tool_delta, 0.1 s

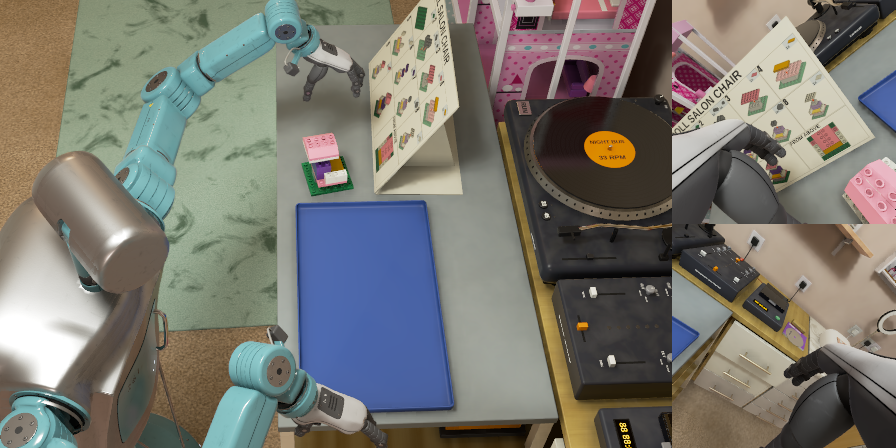R 27 1250 599, 0 100 0, 98 0 -18, 96, tips 15 -12 123, 21 106 124, 4 106 125. L 14 1312 1406, -5 100 1, -97 -5 -24, 90, tips 15 6 124, 21 -99 125, 4 -99 125. Base. Camera 1500, 1 78 63, 100 -2 0

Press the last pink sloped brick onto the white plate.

R500500500 L499499499500499500501t500500500i500501500m500499500 B500500500
